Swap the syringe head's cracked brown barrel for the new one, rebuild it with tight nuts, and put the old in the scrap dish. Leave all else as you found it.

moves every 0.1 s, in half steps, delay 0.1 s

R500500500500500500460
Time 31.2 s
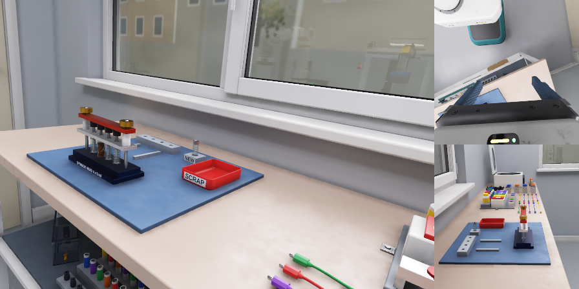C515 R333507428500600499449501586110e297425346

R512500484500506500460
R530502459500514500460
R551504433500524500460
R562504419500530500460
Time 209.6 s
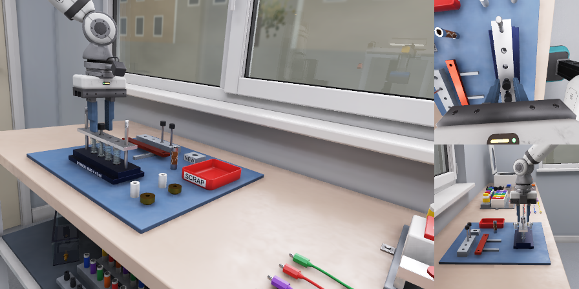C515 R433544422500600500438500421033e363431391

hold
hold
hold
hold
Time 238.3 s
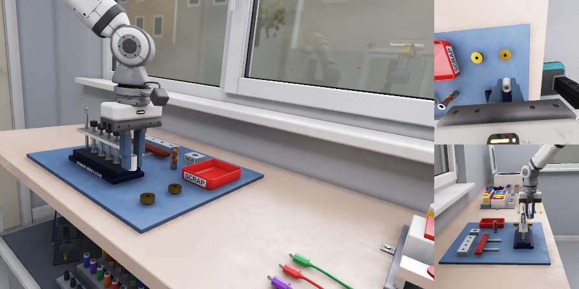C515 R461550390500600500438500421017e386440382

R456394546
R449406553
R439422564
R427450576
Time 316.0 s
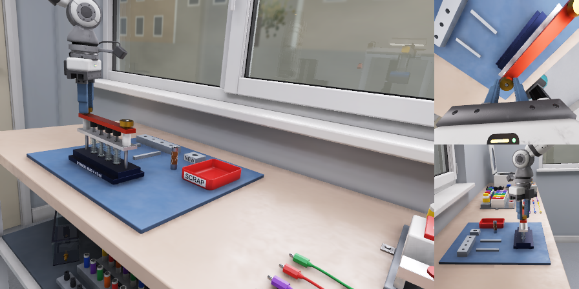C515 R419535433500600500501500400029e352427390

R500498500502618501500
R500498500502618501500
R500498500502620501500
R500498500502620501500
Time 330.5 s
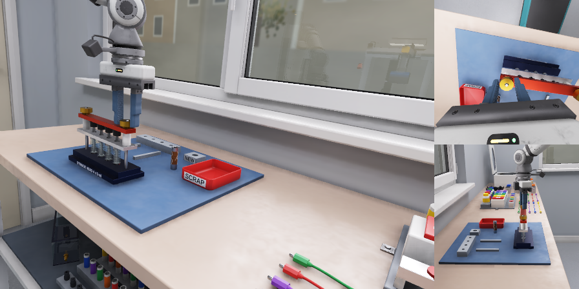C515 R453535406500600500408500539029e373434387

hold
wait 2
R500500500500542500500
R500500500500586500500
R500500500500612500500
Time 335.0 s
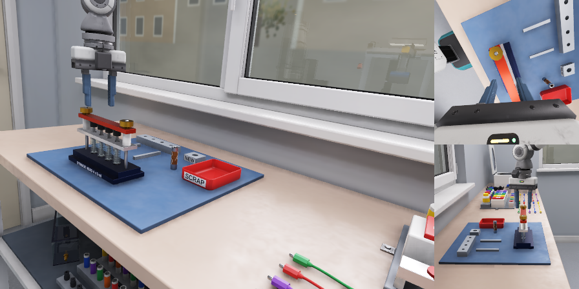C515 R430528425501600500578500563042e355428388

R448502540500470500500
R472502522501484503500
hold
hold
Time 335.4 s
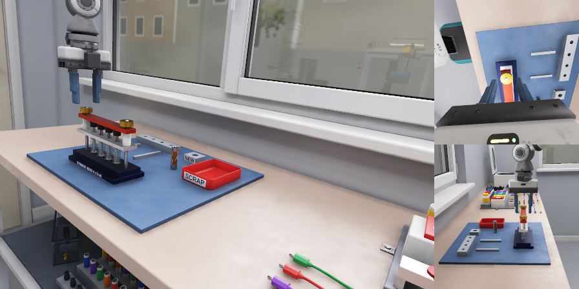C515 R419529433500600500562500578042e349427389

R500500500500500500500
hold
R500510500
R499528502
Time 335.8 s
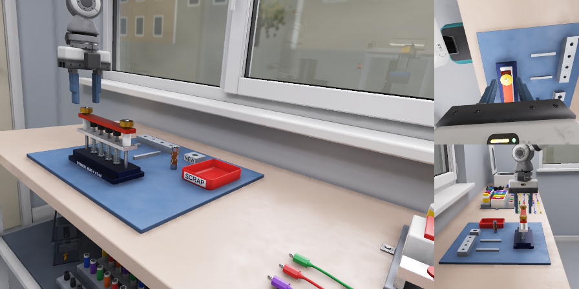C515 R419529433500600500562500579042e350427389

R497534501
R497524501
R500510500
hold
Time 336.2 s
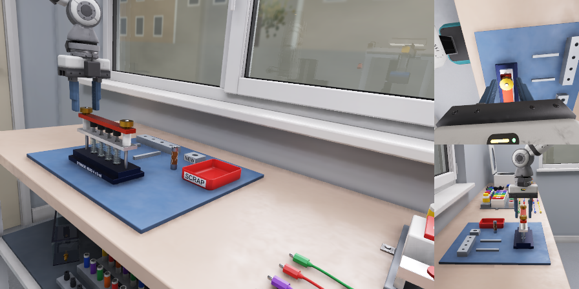C515 R419534433500600500562500579042e352427390

hold
R500498500500500500460
R498498499500500500460
R500500500500500500460
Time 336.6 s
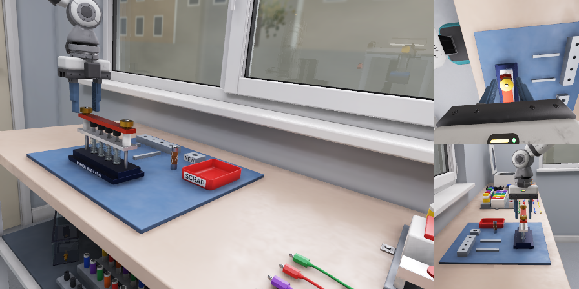C515 R419535434500600500562500579042e352427390

hold
R500500500500500500467
hold
hold
hold
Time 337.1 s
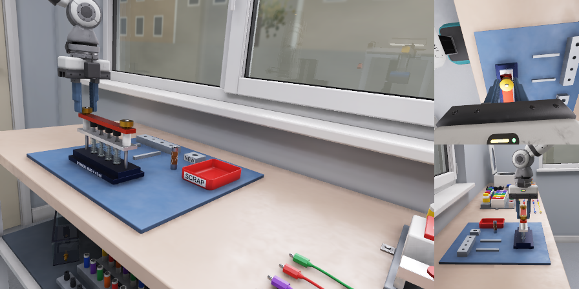C515 R419535433500600500562500579029e352427390

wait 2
R500500500500520500500
R500500500500542500500
R500500500500556500500
R501500498500554500500
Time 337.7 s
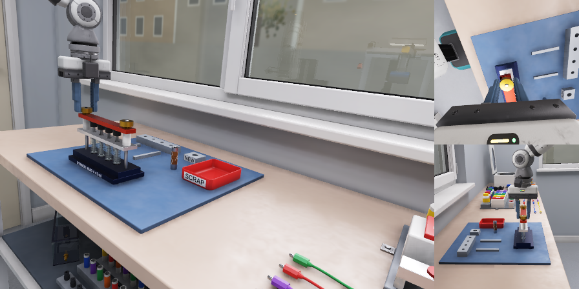C515 R419535434500600500574500567029e352427390

R501500498500536500500
hold
hold
hold
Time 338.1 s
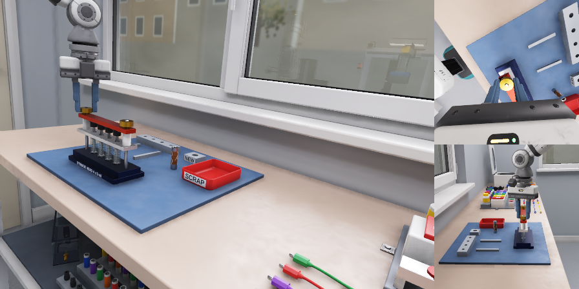C515 R419535433500600500586500551028e352427390

R498500499500502500514
hold
hold
hold
hold
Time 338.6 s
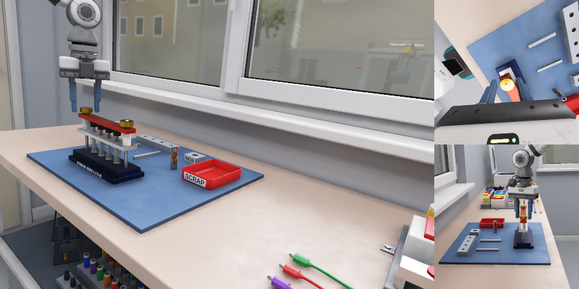C515 R419535433500600500586500551042e352427390

hold
R500484500
R504470500501494498492
R520464500501466498500
R538474498500434500500
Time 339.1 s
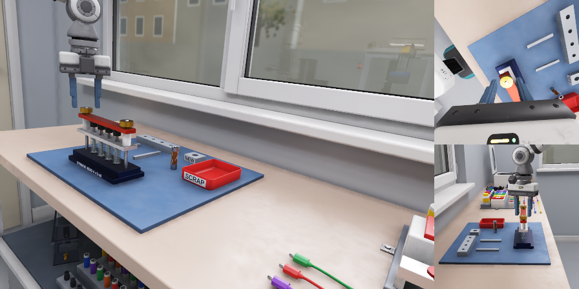C515 R419531433500600500585500553041e351427389

R554490499499410502500
R561506498498398499500
R563516498498394499500
R563520498498392499500
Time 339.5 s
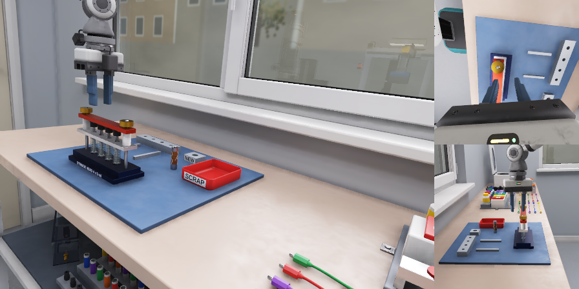C515 R430530433500600500538500593034e356428391

R563524498500392500500
R561526498501390498500
R562526496501392498500
R563526497499392497500
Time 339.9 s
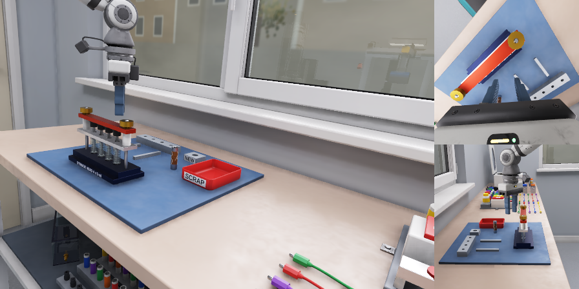C515 R442535433500600500465500594034e367432395

R563526497498392499500
R563528498498390499500
R563528498500390500500
R563526498501392498500
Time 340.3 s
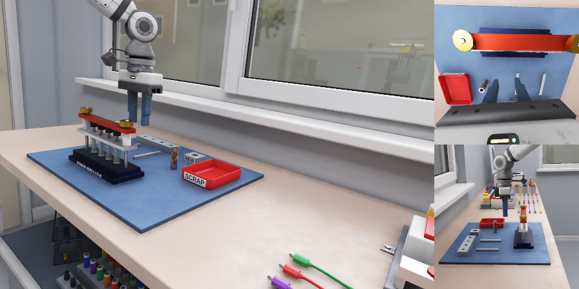C515 R455540432499600500411500545034e378438398

R563526498501392498500
R563526498499392497500
R563528497499392497500
R561526498499394497500
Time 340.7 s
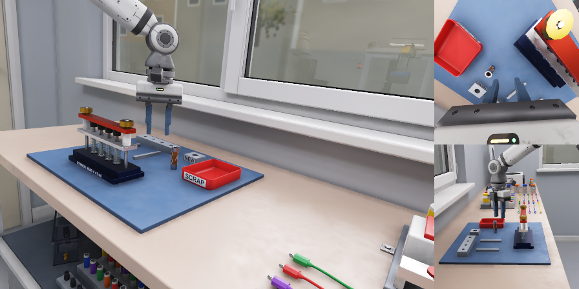C515 R468545432500600500404500472034e388445400

R552522498500406500500
R540518499500426500500
R523510498501458498500
R509504500501484498500
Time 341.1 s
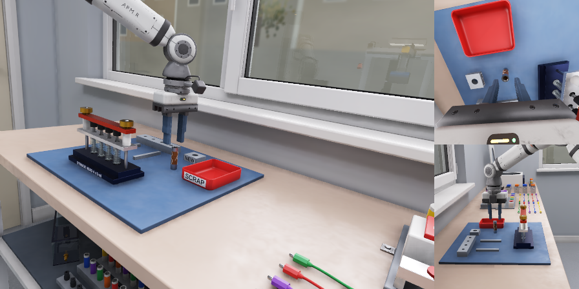C515 R477550432499600500436500423034e397453402

R500498500
hold
hold
hold
R500518500
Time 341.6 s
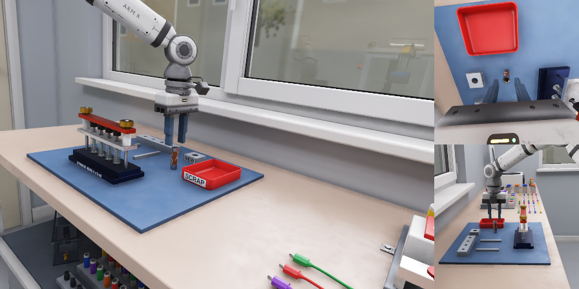C515 R478550432500600500438500422034e398453401

R500536500
R500536500
R500518500
hold
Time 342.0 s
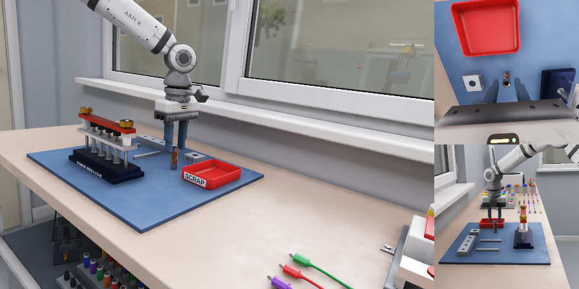C515 R478555432500600500438500422034e399455402

hold
R500500500500500500480
hold
hold
hold
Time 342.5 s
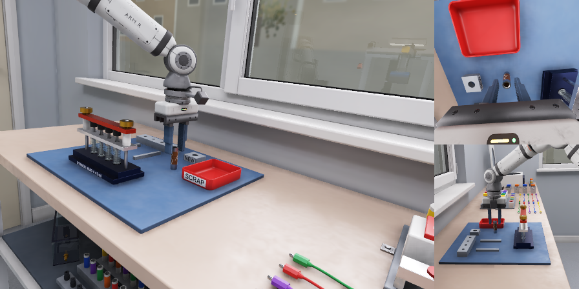C515 R478556432500600500438500422034e399455402

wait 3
R500500500500500500496
hold
hold
R500494500
R504488497498500499500
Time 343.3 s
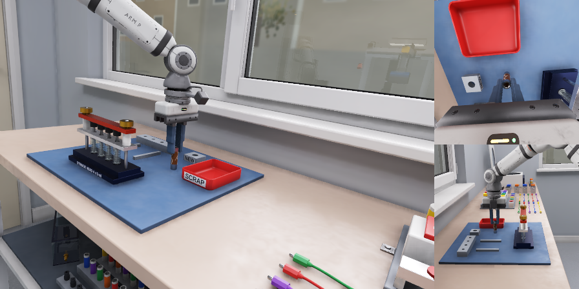C515 R478556432500600500438500422017e400455402

R518468491494500493500
R537452482489500486500
R561448469483500479500
R580458460478500472500
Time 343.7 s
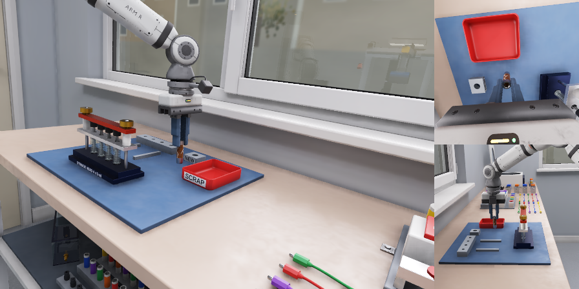C515 R483549429506600495438500422017e399454402

R593478453475500468500
R595490454474500466500
R583498459476500471500
R565498471481500475500
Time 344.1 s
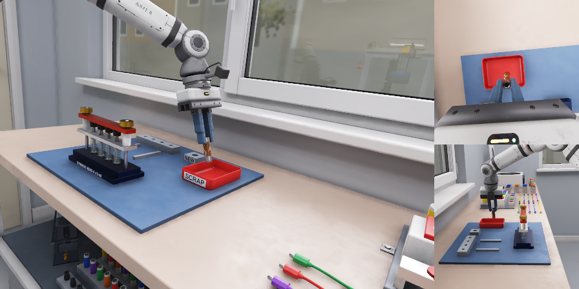C515 R501545420526594479438500422017e402457402

R536498484489500486500
R514498493
hold
hold
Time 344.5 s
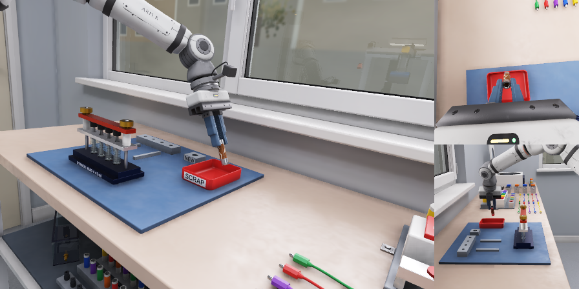C515 R507544417534590473438500422017e404461403

hold
R500516500
R500534500
R500546500
R500544500
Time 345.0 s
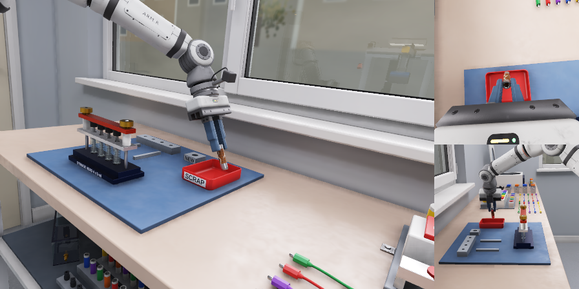C515 R507549418534590473438500422017e405462403

R500532500
R500520500
R496508505503500504500
R490506507506500507500
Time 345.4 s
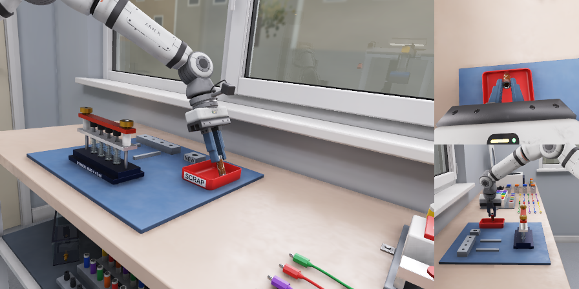C515 R507555418534590473438500422017e407464404

R489504508507500508500
R489506508507500508500
R489508508508500511500
R489510508508500511500
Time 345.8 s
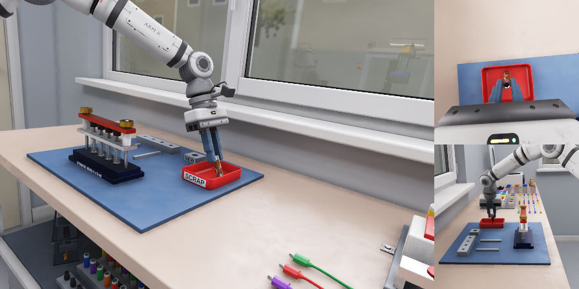C515 R505555419529593477438500422017e407464404

R490510507508500511500
R490512507508500511500
R490514507508500511500
R490514507507500510500
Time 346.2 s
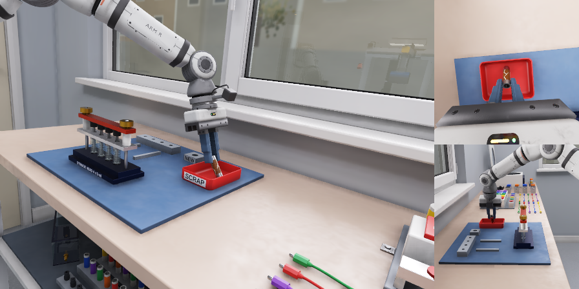C515 R503557421522596482438500422017e408465403

R493514506507500510500
R493512506508500511500
R493512506509500509500
R493512506509500509500
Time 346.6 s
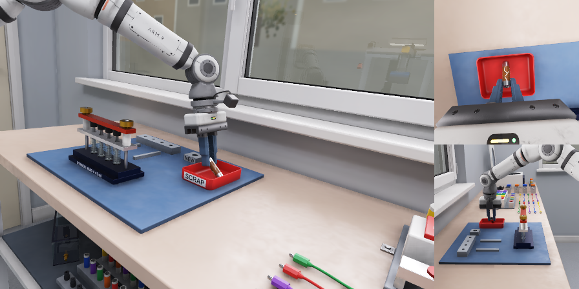C515 R501559422516598487438500422017e410467403

R493512506507500510500
R494514504507500510500
R494514504508500511500
R496514503508500511500
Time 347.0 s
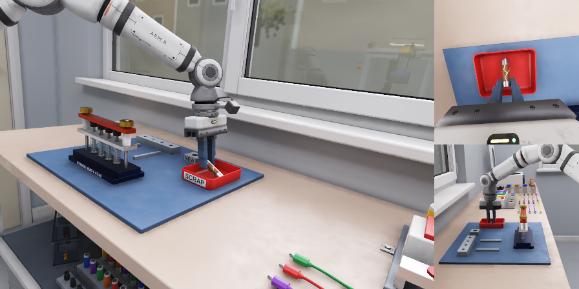C515 R500562423510599492438500422017e411469402

R496514503508500511500
R496516505507500510500
R496514503507500508500
R496512503507500508500
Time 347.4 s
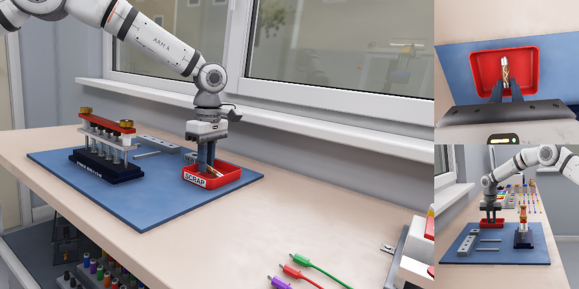C515 R499564424503600497438500422017e413472401

R497510501
R498504499503500504500
hold
R500500500
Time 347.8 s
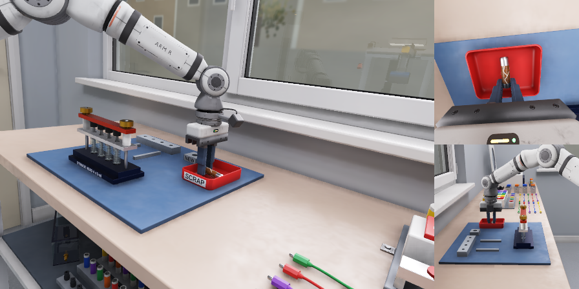C515 R499566424500600500438500422016e415473400

hold
R500500500500500500514
hold
R500500500
hold
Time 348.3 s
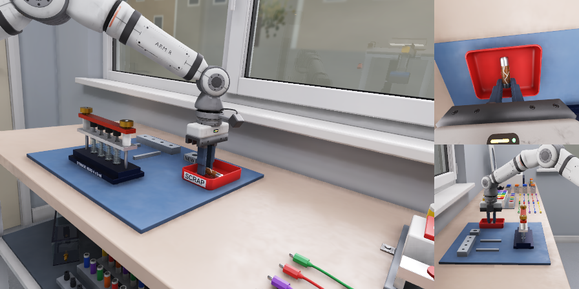C515 R499566424500600500438500422021e415473400

hold
hold
R500482500500500500514
R500452500
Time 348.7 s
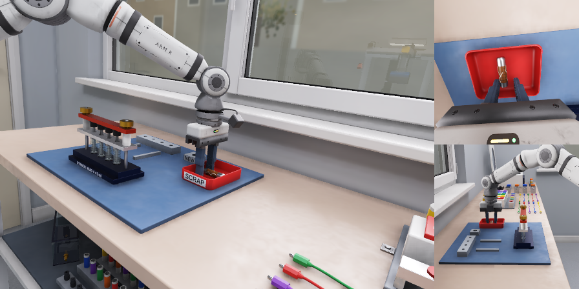C515 R499566424500600500438500422034e415474400

R500418500
R498396499
R498394499
R498406499
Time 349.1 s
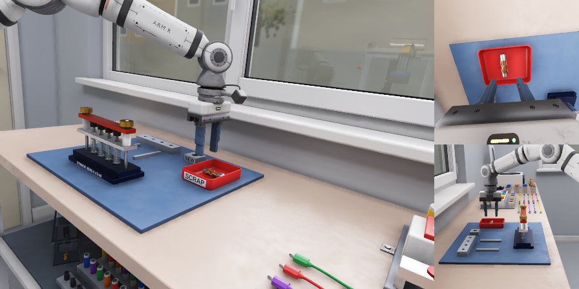C515 R499549424500600500438500422044e412469399

R500436500
R500470500
hold
hold
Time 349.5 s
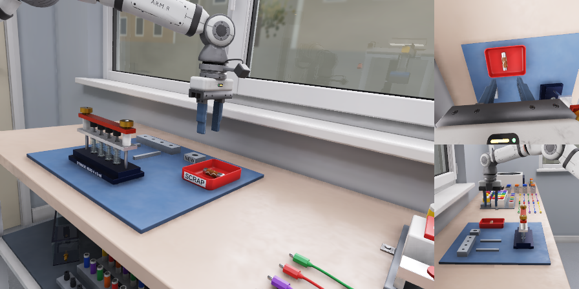C515 R499538424500600500438500422044e410466399

hold
hold
hold
hold
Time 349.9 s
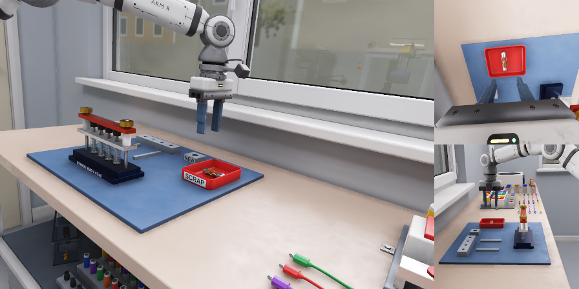C515 R499538424500600500438500422044e410466399

hold
hold
hold
hold
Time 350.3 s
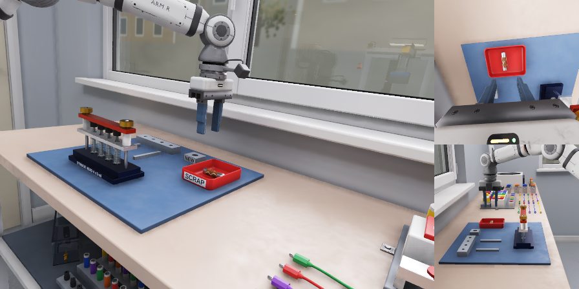C515 R499538424500600500438500422044e410466399

done
